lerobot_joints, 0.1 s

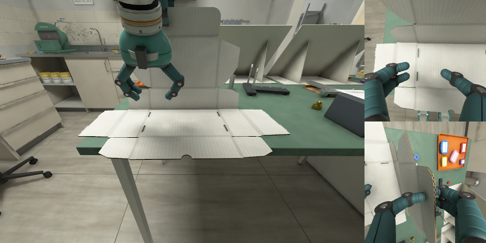R joints 119 19 -90 46 96 -74 53, 649 44 240, 42 1 -91, 91 -1 42, 1, tips 0 -9 128, 12 9 131, -12 9 131. L joints 80 39 -63 106 55 -96 167, 509 73 87, 41 8 -91, 0 -100 -8, 60, tips 0 39 138, 12 -38 139, -12 -38 139. Torso joints 476. Base. Head 0 32. Camera 197 0 201, 85 0 -52, 0 -100 0
{"right_j1.pos": 118.6, "right_j2.pos": 18.8, "right_j3.pos": -90.3, "right_j4.pos": 45.6, "right_j5.pos": 95.8, "right_j6.pos": -74.3, "right_j7.pos": 52.7, "right_grip.pos": 1, "right_thumb_x.pos": 0.0, "right_thumb_y.pos": -8.9, "right_thumb_z.pos": 128.2, "right_index_x.pos": 11.5, "right_index_y.pos": 9.0, "right_index_z.pos": 131.0, "right_middle_x.pos": -11.5, "right_middle_y.pos": 9.4, "right_middle_z.pos": 131.0, "left_j1.pos": 80.3, "left_j2.pos": 39.4, "left_j3.pos": -63.3, "left_j4.pos": 105.8, "left_j5.pos": 54.9, "left_j6.pos": -95.8, "left_j7.pos": 167.1, "left_grip.pos": 47, "left_thumb_x.pos": 0.0, "left_thumb_y.pos": 38.7, "left_thumb_z.pos": 137.7, "left_index_x.pos": 11.5, "left_index_y.pos": -37.8, "left_index_z.pos": 138.9, "left_middle_x.pos": -11.5, "left_middle_y.pos": -38.2, "left_middle_z.pos": 138.7, "t1.pos": 476.0, "forward.pos": 0.0, "left.pos": 0.0, "turn_left.pos": 0.0, "pan.pos": 0.1, "tilt.pos": 31.5}

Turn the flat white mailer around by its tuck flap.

{"right_j1.pos": 118.5, "right_j2.pos": 18.9, "right_j3.pos": -90.4, "right_j4.pos": 46.1, "right_j5.pos": 95.6, "right_j6.pos": -74.0, "right_j7.pos": 52.8, "right_grip.pos": 0, "right_thumb_x.pos": 0.0, "right_thumb_y.pos": -1.9, "right_thumb_z.pos": 126.2, "right_index_x.pos": 11.5, "right_index_y.pos": -0.7, "right_index_z.pos": 124.9, "right_middle_x.pos": -11.5, "right_middle_y.pos": -0.5, "right_middle_z.pos": 124.8, "left_j1.pos": 79.9, "left_j2.pos": 38.8, "left_j3.pos": -63.7, "left_j4.pos": 104.2, "left_j5.pos": 54.1, "left_j6.pos": -94.7, "left_j7.pos": 166.3, "left_grip.pos": 48, "left_thumb_x.pos": 0.0, "left_thumb_y.pos": 39.3, "left_thumb_z.pos": 137.5, "left_index_x.pos": 11.5, "left_index_y.pos": -37.5, "left_index_z.pos": 139.2, "left_middle_x.pos": -11.5, "left_middle_y.pos": -37.4, "left_middle_z.pos": 138.9, "t1.pos": 475.7, "forward.pos": 0.0, "left.pos": 0.0, "turn_left.pos": 0.0, "pan.pos": 0.1, "tilt.pos": 31.5}
